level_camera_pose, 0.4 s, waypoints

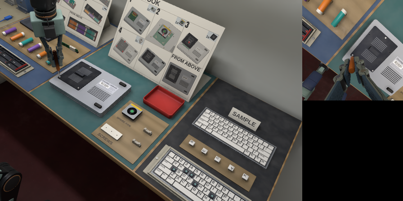R -284 628 754, 0 100 1, 94 0 35, 11. Base. Camera 739, 7 73 68, 100 -9 0
R429657439500600501594500535011 B500500500

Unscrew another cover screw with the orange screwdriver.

R429658439499600500524500597006
